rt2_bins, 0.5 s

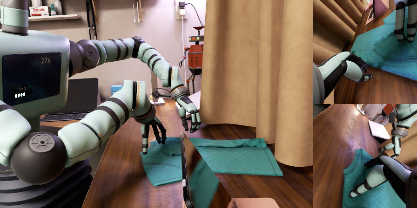R 389 176 782, 0 0 -100, 10 99 0, 79, tips 13 -7 104, 18 85 106, 3 86 105. L 455 335 791, 0 0 -100, -91 42 0, 13, tips 13 -27 105, 18 -52 105, 3 -51 106. Base. Camera 730 -503 1074, -42 88 -21, 91 42 -6

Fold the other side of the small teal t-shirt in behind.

0 127 128 117 127 128 149 4 128 128 128 128 128 128 128 128 128 128 128 128 128 128 128 217 128 128 128 128 128 128 128 128 128 128 128 128
